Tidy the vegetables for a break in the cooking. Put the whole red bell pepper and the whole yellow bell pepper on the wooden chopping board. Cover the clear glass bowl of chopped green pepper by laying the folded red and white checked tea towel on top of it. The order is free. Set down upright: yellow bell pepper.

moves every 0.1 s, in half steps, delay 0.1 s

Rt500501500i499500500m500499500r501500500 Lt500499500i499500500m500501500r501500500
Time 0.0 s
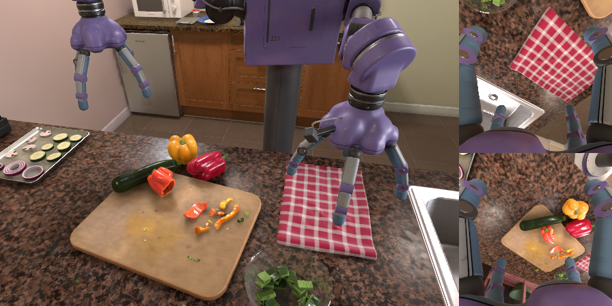C536 R421580441500600500593500463195t500390679i609500679m500609679r391500679 L561603367500600500407500537195t500610679i610500679m500390679r390500679

R504502489496498495500t500512500i488500500m500488500r512500500 L503510495500498503500t500488500i488500500m500512500r512500500
R509504473488496489500 L510524487497496510500i488500500m500512500r512500500
R512506457482494481500t500511500i489500500m500489500r511500500 L518544478495494517500t500489500i489500500m500511500r511500500
R517508448479492476500t500506499i490500499m500490499r510500499 L525560470493492521500t500494500i489500500m500511500r511500500
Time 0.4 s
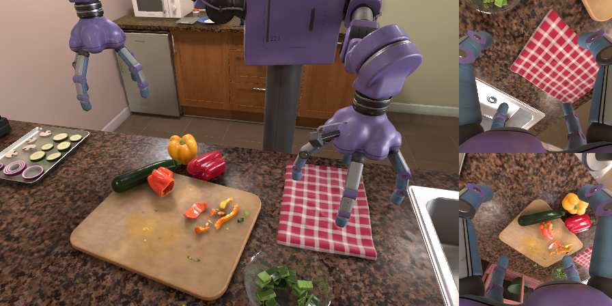C536 R423580435508599493594490466175t500402679i597500679m500597679r403500679 L563608365494600498406495534176t500598679i598500679m500402679r402500679

R520510441474490474500t500505500i489500500m500489500r511500500 L527572463492490525500t500495500i489500500m500511500r511500500
R521510437472490474500t500505500i489500500m500489500r511500500 L529578459491490527500t500495500i489500500m500511500r511500500
R521510440472492474500t500506500i488500500m500488500r512500500 L530576461491490527500t500494500i489500500m500511500r511500500
R522510441469494474500t500508500i489500500m500489500r511500500 L529570462490490526500t500493500i489500500m500511500r511500500
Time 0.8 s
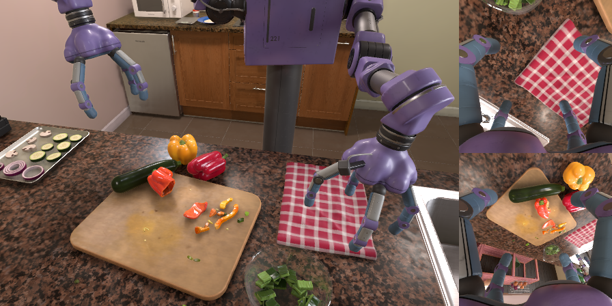C536 R428582422527593476592467477156t500409679i585500679m500585679r415500679 L568624357476597492406479528157t500591679i585500679m500415679r415500679

R524510443469494474500t500508500i489500500m500489500r511500500 L524558469491492520500t500492500i489500500m500511500r511500500
R523510446469494474500t500509500i488500500m500488500r512500500 L515544478493494513500t500491500i489500500m500511500r511500500
R522510447467496475500t500509500i488500500m500488500r512500500 L509524485495496509500t500491500i488500500m500512500r512500500
R523510451467496475500t500509500i488500500m500488500r512500500 Lt500491500i488500500m500512500r512500500
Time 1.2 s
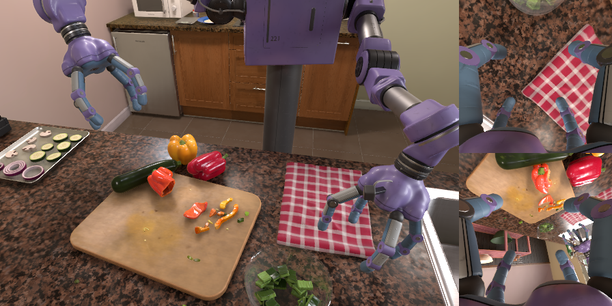C536 R434584410545579459584447490131t500420679i571500679m500571679r429500679 L571633351465593486408470525133t500580679i572500679m500428679r428500679

R522510457467498475500t500509500i488500500m500488500r512500500 Lt500491500i488500500m500512500r512500500
R524510460467500475500t500509500i488500500m500488500r512500500 L500500500t500491500i488500500m500512500r512500500
R524508466466502476500t500511500i488500500m500488500r512500500 Lt500489500i488500500m500512500r512500500
R525508470466502476500t500512500i488500500m500488500r512500500 Lt500488500i488500500m500512500r512500500
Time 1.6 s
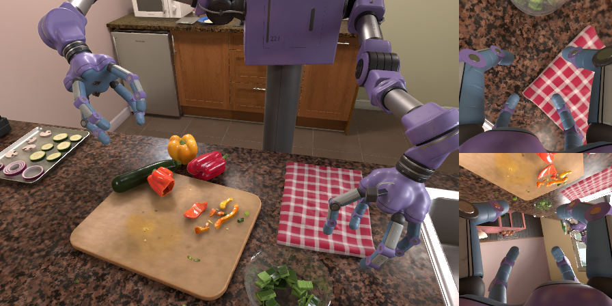C536 R439585401557559443574433505106t500431679i557500679m500557679r443500679 L571634351465593486408469525108t500569679i558500679m500442679r442500679

R526506474466504476500t500512500i487500500m500487500r513500500 Lt500488500i487500500m500513500r513500500
R525506480466506476500t500512500i489500500m500489500r511500500 Lt500488500i488500500m500512500r512500500
R526504484467506475500t500512500i494500500m500494500r506500500 Lt500487500i494500500m500506500r506500500
R525504490467506475500t500512500i497500500m500497500r503500500 Lt500487500i496500500m500504500r504500500
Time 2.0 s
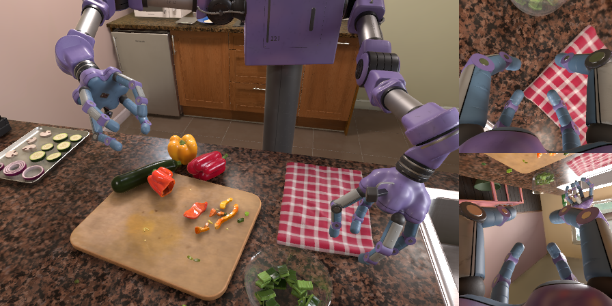C536 R444585396563532430562424520078t500447679i544500679m500544679r456500679 L571634351465593486408469525079t500554679i545500679m500455679r455500679

R526504494469508476500t500501499i497500499m500497499r503500499 Lt500498499i497500499m500503499r503500499
R526502497470510478500t500508497i485500495m500485495r515500495 Lt500492497i485500495m500515495r515500495
R530500499471512480500t500502499i497500499m500497499r503500499 Lt500496499i496500499m500504499r504500499
R533498499473514483500t500513497i487500495m500487495r513500495 Lt500487497i487500495m500513495r513500495
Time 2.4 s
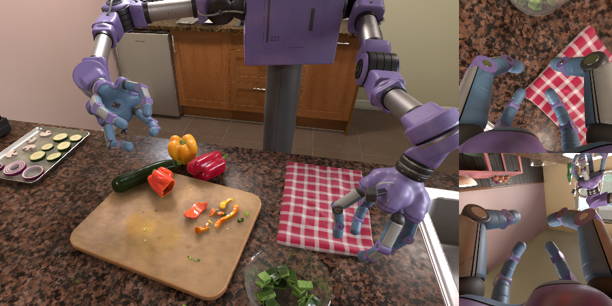C536 R451585394560503420550421535061t500455677i536500677m500536677r464500677 L571634351465593486408469525060t500543677i536500677m500464677r464500677

R534498498478518485500t500518494i479500490m500479490r521500490 Lt500501501i507500502m500493502r493500502
R542498495481522489500t500498502i506500502m500506502r494500502 Lt500501501i507500502m500493502r493500502
R552498492485526494500t500494503i514500505m500514505r486500505
R557498488492526499500t500490505 Lt500500501
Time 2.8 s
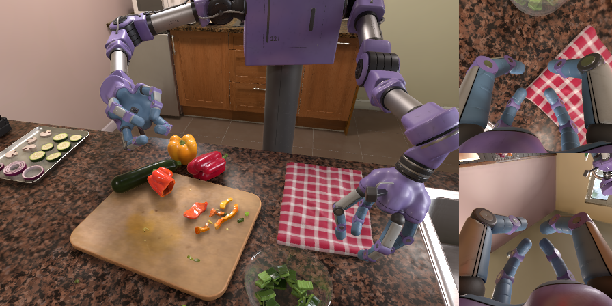C536 R459584393548489413551422537055t500459677i534500676m500534676r466500676 L571634351465593486408469525065t500543678i541500678m500459678r459500678

R554498488498524504500
R550498486503522508500
R550500483509520511500
R555502482513516513500
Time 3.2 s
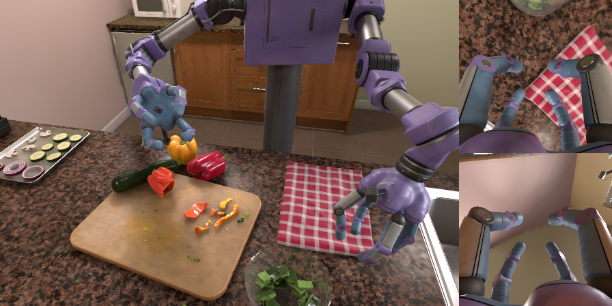C536 R471583389532494406561425525066t500457679i542500679m500543679r457500679 L571634351465593486408469525065t500543679i542500678m500458678r458500678

R558504480517510515500
R557506475521504517500
R560510470525498518500
R562514466528492519500
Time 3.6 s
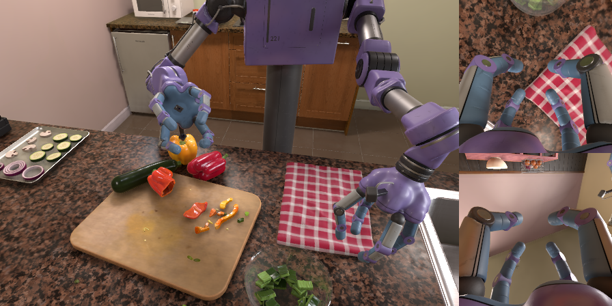C536 R482585385530510405569429515066t500457679i543500679m500543679r457500679 L571634351465593486408469525065t500542679i542500678m500458678r458500678

R564516462529486520500
R562522459529480520500
R560524460529478520500
R559528461528476519500
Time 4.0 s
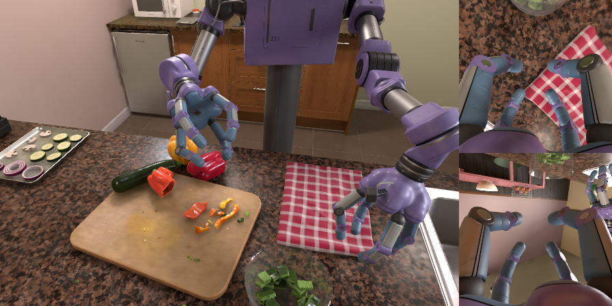C536 R496590376539533414577437511066t500457679i543500679m500543679r457500679 L571634351465593486408469525065t500542679i542500678m500458678r458500678

R557532462528476519500
R555536464526476520500
R555540466526474520500
R553546468526474520500
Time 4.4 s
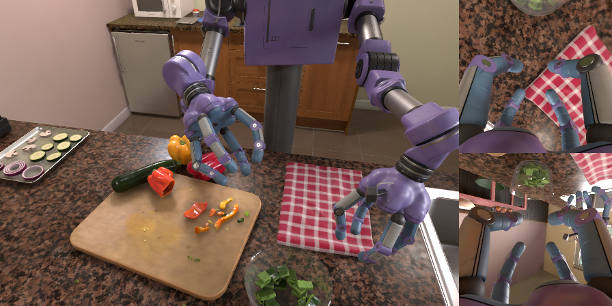C536 R510600368548556433583447516066t500457679i543500679m500543679r457500679 L571634351465593486408469525065t500542679i542500678m500458678r458500678

R553552470523476520500
R551556475523476520500
R548554480523478520500
R539544484520482515500
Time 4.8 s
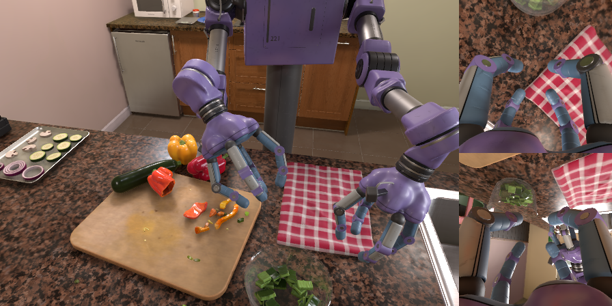C536 R519610364550571450587455522066t500457679i543500679m500543679r457500679 L571634351465593486408469525065t500542679i542500678m500458678r458500678

R531534491514486512500
R521526494510490510500
R513518494508494507500
hold
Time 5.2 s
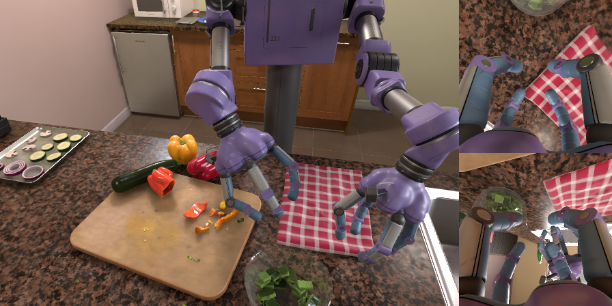C536 R524617363548579461587459526066t500457679i543500679m500543679r457500679 L571634351465593486408469525065t500542679i542500678m500458678r458500678

hold
hold
hold
R511512501504496505500 L498522501
R525526503509490508500 L494542502498500501500
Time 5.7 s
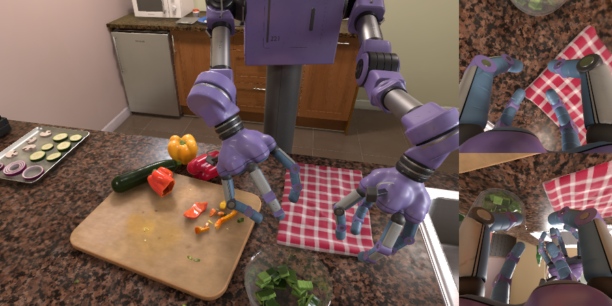C536 R524617363548579461588459526066t500457679i543500679m500543679r457500679 L571634351465593486408469525065t500542679i542500678m500458678r458500678

R541544503514484512500 L494550502
R548558503518482516500 L497542502500498503500
R552562505518482516500 L500524500
R548562505517484515500
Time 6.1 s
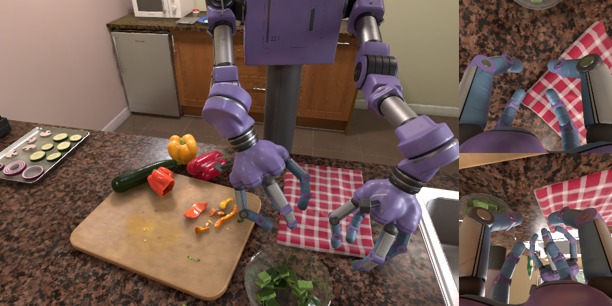C536 R533628364544587476588464532066t500457679i543500679m500543679r457500679 L570643352464592485408468524065t500542679i542500678m500458678r458500678

R532558502513488510500
R522550498509492508500
R513544497505494506500
R509536498502496503500
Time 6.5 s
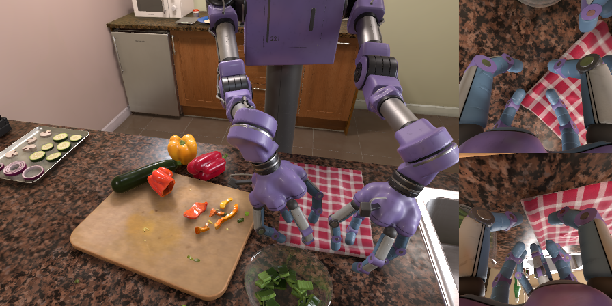C536 R540641365539592489587468537066t500457679i543500679m500543679r457500679 L570644352464592485408468524065t500542679i542500678m500458678r458500678

R504522499
R502508499500500500500
hold
hold
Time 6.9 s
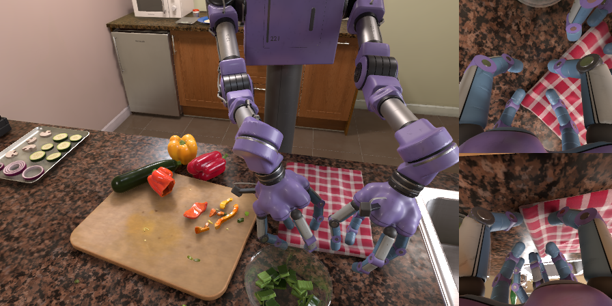C536 R541644365538592490587468537066t500457679i543500679m500543679r457500679 L570644352464592485408468524065t500542679i542500678m500458678r458500678

hold
L500502500
R500502500 L497504500
R500504500 L497506500
hold
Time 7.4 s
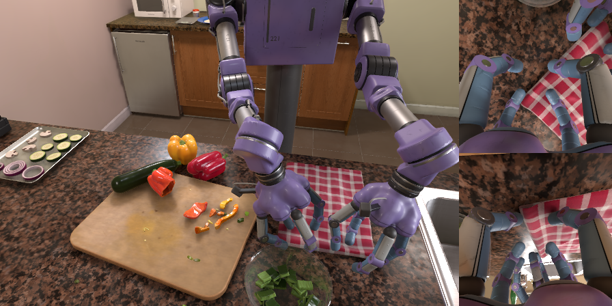C536 R541644364538592489587468537065t500458679i543500679m500543679r457500679 L570644352464592485408468524065t500542679i542500678m500458678r458500678

hold
R501504502t500504500i496500500m500496500r504500500 L498506501t500495500i496500500m500503501r504500500
R501504504 L500506503
R499504506t500504500i496500500m500496500r505500500 L499506506i496500500m500503501
R499504506t500504500i495500500m500495500r505500500 L499506508t500495500i496500500m499504500r504500500
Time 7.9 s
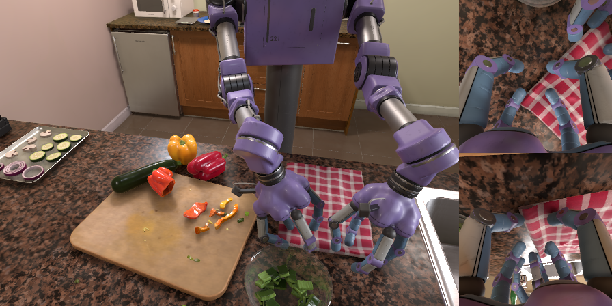C536 R541644365538592489587468537058t500462678i539500679m500539679r461500679 L570644352464592485408468524057t500538679i539500679m501462679r461500678

R498504507t500504500r505500500 L499506508i496500500m499504500r504500500
R498504507t500504500i496500500m500495500r505500500 L501506507t500496500i496500500m499504500r504500500
R498506507t500503501i496500500m500495500r505500500 L502506509t500496500i496500500m499504501r503500501
R498506507t500503501i496500500m500495500r505500500 L502504509t500496500i496500500m499503501r503500501
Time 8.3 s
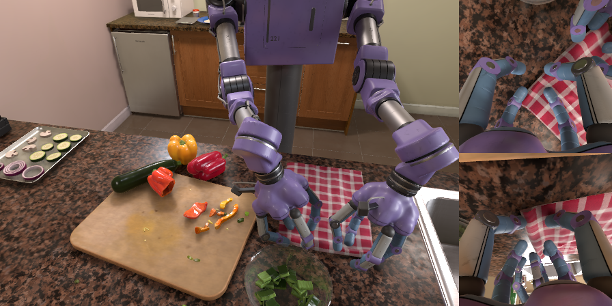C536 R540645366538592489587468537047t500468678i534500678m500534679r466500679 L570645354464592485408468524046t500533679i535500679m501467678r467500678

R498506507t500503501i496500500m500495500r505500500 L501504507t500496500i496500500m499504501r503500501
R498506507t500504500i496500500m500495500r505500500 L501506507t500496500i496500500m499504500r503500500
R499506508t500504500i496500500m500495500r505500500 L500506510t500496500i496500500m499505500r504500500
R499506508t500504500i496499500m500495500r505500500 L500506510t500496500i496500500m499505500r503499501
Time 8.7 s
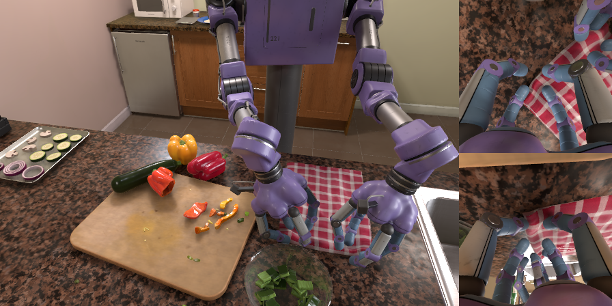C536 R540645368538592489587468537038t500472678i530501678m500529679r471500679 L571645355464592485408468524037t500529679i531500679m501472679r471501678

R499506508t500504501i496499501m500495500r505500500 L501504507t500496500i495500500m499504500r503499501
R498506507t500503501i496499501m500495500r505500500 L501504507t500496500i495500500m499504500r503499501
R498506507t500504501i496499501m500495500r505500500 L501506507t500496500i495500500m499505500r503499501
R499508508t500505500i495498500m500495500r505500500 L501504507t500495500i495500500r503499501
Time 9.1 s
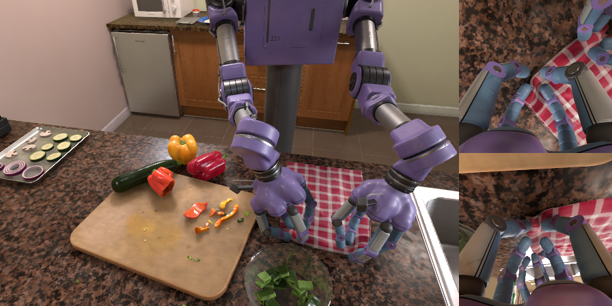C536 R539645369538592489587468537027t500477679i525502679m500524679r477500679 L571645356464592485408468524028t500524679i526500679m501477679r477501678

R499508508t500505500i495498500m500495500r505500500 L502504509t500495500i495500500m499505500r503499501
R499508508t500505500i495498500m500494500r506500500 L502506509t500495500i495500500m499505500r504499501
R498506507t500505500i495498500m500494500r506500500 L501506507t500495500i495500500m499505500r504499500
Rt500501500i495497500m500494500r506500500 Lt500495500i495500500m499505500r504499501
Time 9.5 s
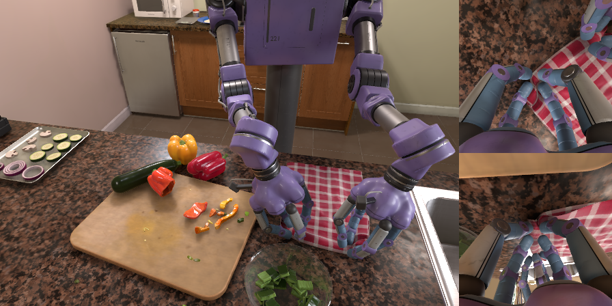C536 R539645371539592489587468537015t500483680i520503679m500518680r483500680 L571646358464592485408468524015t500517679i520500679m502483679r483501678

R500508503i494497499m500494499r507500499 Lt500495500i495500500m498505500r504499501
Ri493497499m500493499r507500499 Lt500495500i494500500m498506500
R498506501i497497499m500492499r508501499 L500506500t500495500i494500499m498506499r505499500
R498506501m500492499r507501499 Lt500495500i494500500m498507499r506498500
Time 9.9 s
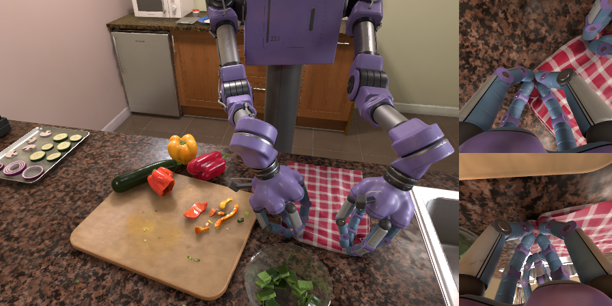C536 R539645371539592489587468537013t500482679i517503680m500515681r488499680 L571646358464592485408468524006t500512679i514500679m502486680r486502679

Rm500489500r508501501 Lt500494499i494500499m498508498
Rm500488499r508501500 Lt500493499i493500499m498509500r501498499
Rt500506497i490497495m500482493r513501495 Lt500491499i490500500m498511499
Rt500518490i474497485m500468477r527501480 Lt500490499m498504497
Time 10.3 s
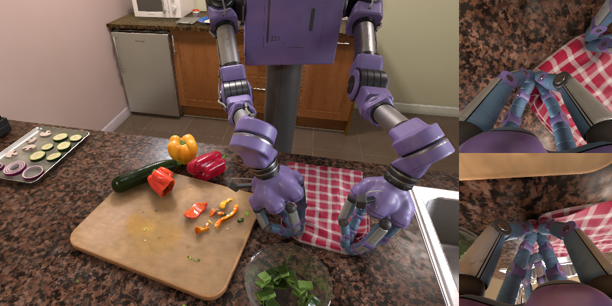C536 R539645371539592489587468537011t500482679i517502680m501512684r493498682 L571645358464592485408468524003t500511681i513500681m502488682r486502681

Rt500528482i461498471m499455461r541502464 Li489499498m498504497r505498498
Rt500527482i464499472m498457461r539503465 Lt500481488i473499483m499526486r523498487
Rt500524484i469501476m498458464r539502468 Lt500469479i456500469m499543474r538498474
R500500500t500518488i477501483m498465473r531501476 L498508501t500462472i446501455m498554461r547498462
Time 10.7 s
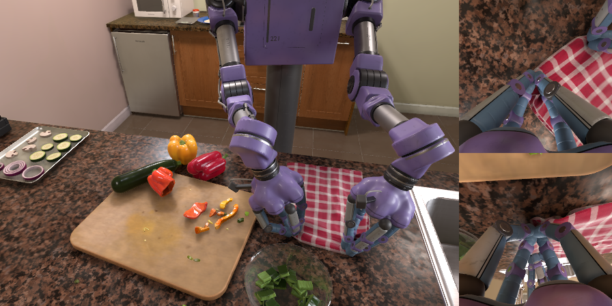C536 R539646371539592489587468537003t500487677i508499675m502510681r496499680 L571645358464592485408468524000t500508682i512500684m502491682r486503680

R500498500t500512492i485501490m498473481r523501484 Lt500463473i447499456m498552459
Rt500511493i486501491m498474482r522501485
R502496499 L500502503
R500488500 L500494503
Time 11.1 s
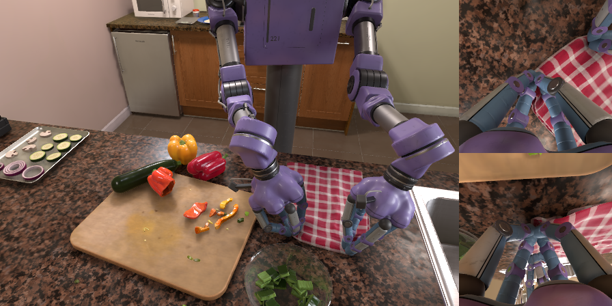C536 R539646371538592489587468537005t500486677i509499675m502511681r495499680 L571645358464592485408468524000t500507682i511501684m501493683r487505680

R500476500 L498480501
R500464500 L498464501t500465476i450499461m499549463r544495466
R502458499t500514493i484501490m498471481r524501484 L499454498t500471481i457499470m499541472r537495474
R502456499t500516490i480501486m498467477r529501480 L499456498t500477486i466499478m499532480r529495481
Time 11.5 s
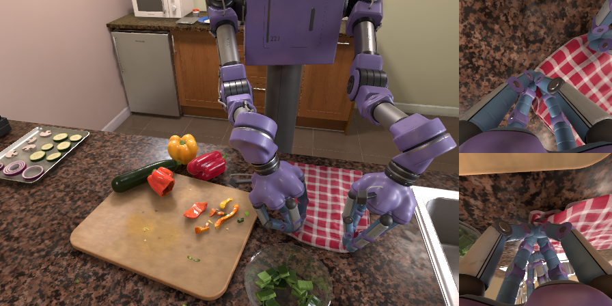C536 R539640371538592489587468537005t500486677i509499675m502511681r495499680 L571640359464592485408468524000t500507682i511501684m501493683r487505681

R500468500t500502501i501501503m498490498r504501500 L500470500t500480488i470500481m499528483r526495484
Rt500503501
Rm498494496r499501498
R500500500t500507499i497500501m499493495 L500500500i469500482r526496484
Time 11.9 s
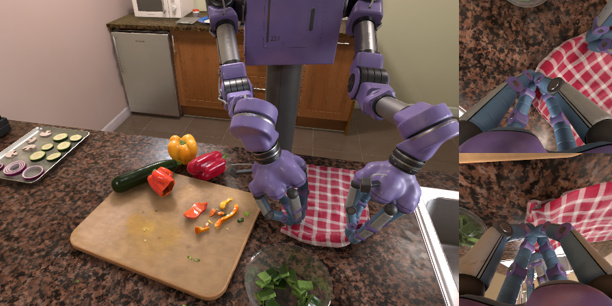C536 R539635371538592489587468537008t500485680i511500679m501512684r494499682 L571635359464592485408468524000t500507681i512500684m501492683r486504681

Rt500508498i495500500
Rt500505498i499500500m499497496r497500498
R502500496500502500500t500487500i513500499m500511497r483500500
R504500492499506498500t500479498i524500500m500524499r476500499 Li469500481
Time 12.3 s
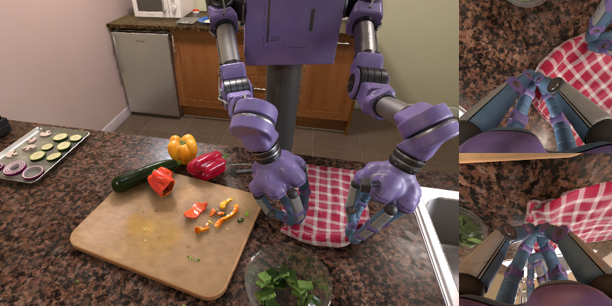C536 R539635371538592489587468537008t500487681i510500680m500514682r490500680 L571635359464592485408468524000t500507681i512500684m501492683r486504681

R505502491499510498500t500476500i531500500m500528500r470500500
R507502492499510498500t500480499m500523499r477500500
R507500492499510498500i515500500m500512498
R507500489499510496500t500494499i506500500
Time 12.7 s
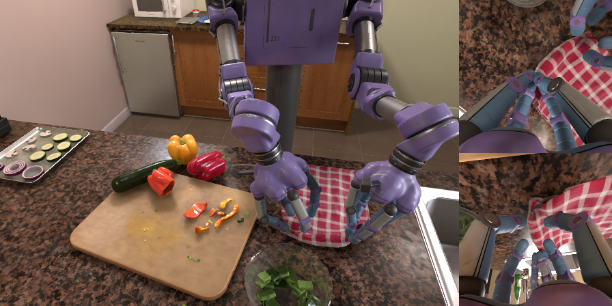C536 R540635369539591486589467532059t500461680i539500679m500540680r461500679 L571635359464592485408468524000t500507681i512500684m501492683r486504681

R507502489499510496500
R505502491499508498500
R507500492499508498500
R508500491499510498500
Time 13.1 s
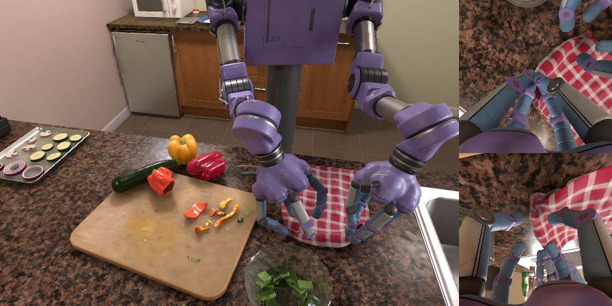C536 R542635367540590483590465525066t500457679i542500679m500543679r458500679 L571635359464592485408468524000t500507681i512500684m501492683r486504681

hold
hold
R499500498
hold
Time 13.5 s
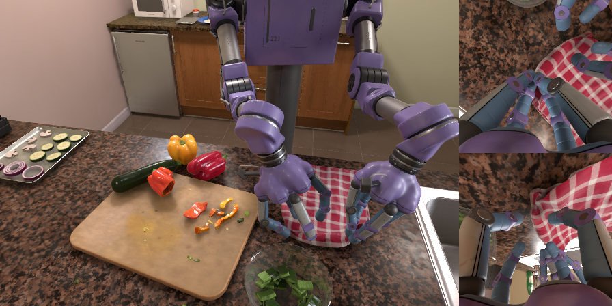C536 R542635366539590481591465523066t500457679i542500679m500543679r458500679 L571635359464592485408468524000t500507681i512500684m501492683r486504681

hold
R500518500499502498500
R500534500
R498540501500504500500
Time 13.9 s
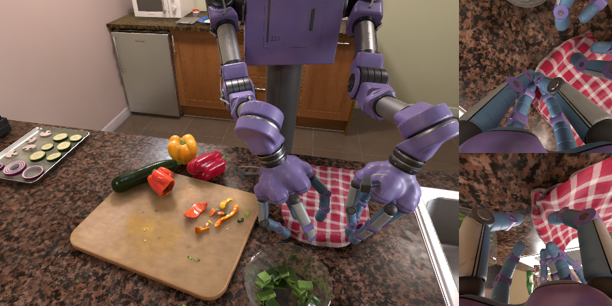C536 R542638366540590481591465522066t500457679i542500679m500543679r458500679 L571635359464592485408468524000t500507681i512500684m501492683r486504681

R500532500
R501520502
hold
hold
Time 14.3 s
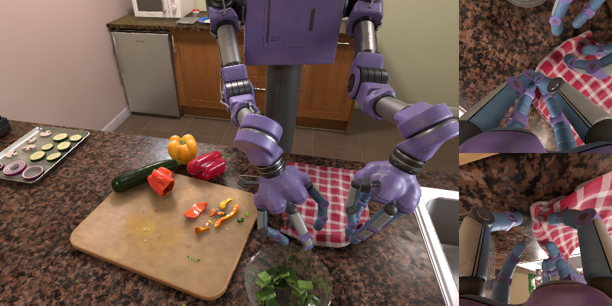C536 R542643366539590480591465521066t500457679i542500679m500543679r458500679 L571635359464592485408468524000t500507681i512500684m501492683r486504681

R500502500
hold
R500502500
Rt500505500i494500500m500495500r506500500
R500504503500500497500
R499504506t500505500m500495500r506500500
R501504507t500505500i494500500m500494500r506500500
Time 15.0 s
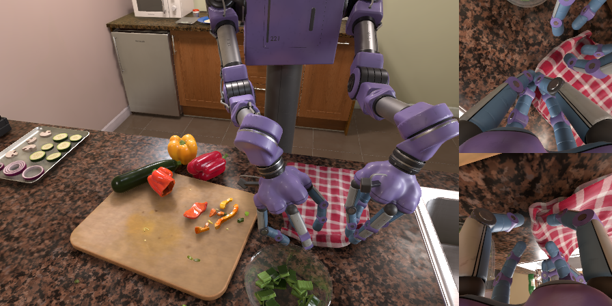C536 R542644366540589480591464521057t500462679i538500679m500539679r462500679 L571635359464592485408468524000t500507681i512500684m501492683r486504681

R501502507t500504501i494500500m500495500r506500500
R501502507t500504501i494500500m500495500r506500500
R499502506t500505500i494500499m500494499r506500499
R501504507t500506500i494500500m500494500r506500500
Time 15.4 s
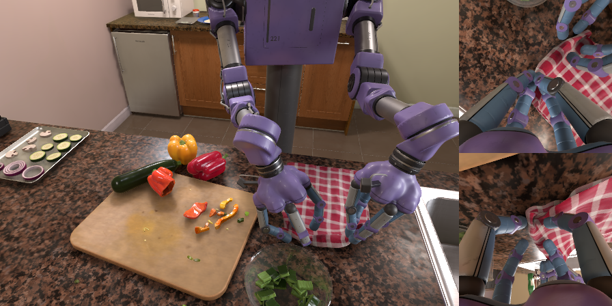C536 R542644368540589480591464521046t500468679i532500679m500533679r469500679 L571635359464592485408468524000t500507681i512500684m501492683r486504681

R499504508t500506500i495500500m500495500r506500500
R501504507t500505500i495500500m500495500r505500500
R499504506t500505500i494500500m500495500r506500500
R499506506t500505500i495500500m500495500r506500500
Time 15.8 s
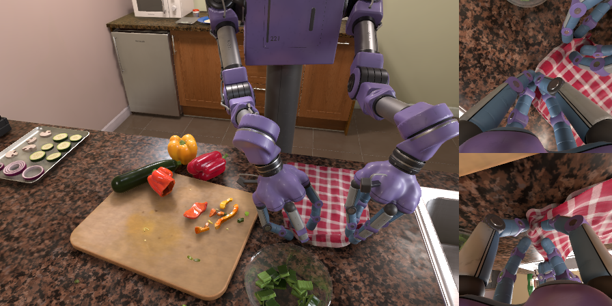C536 R542645369540589480591464521031t500476679i525500679m500527679r476500679 L571635359464592485408468524000t500507681i512500684m501492683r486504681

R499506506t500505500i495500500m500495500r506500500
R501504507t500505500i495500500m500495500r507500499
R501504507t500505500i495500500m500494500r507500499
R501506507t500505500i495500500m500494500r506500499
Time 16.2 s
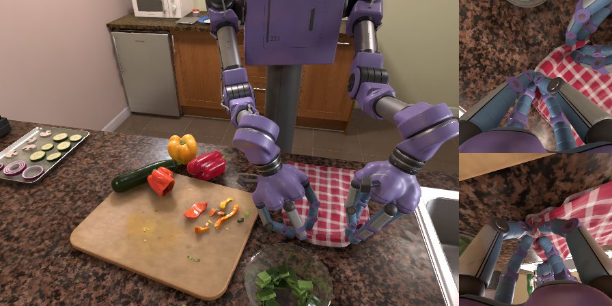C536 R542645371540589480591464521021t500481679i519501679m500522679r482500679 L571635359464592485408468524000t500507681i512500684m501492683r486504681

R501506507t500505500i495499500m500494500r506500500
R501506507t500505500i495498500m500494500r506500500
R501506507t500505500i494498500m500494500r506500500
R499506506t500501499i494498499m500493499r508499498
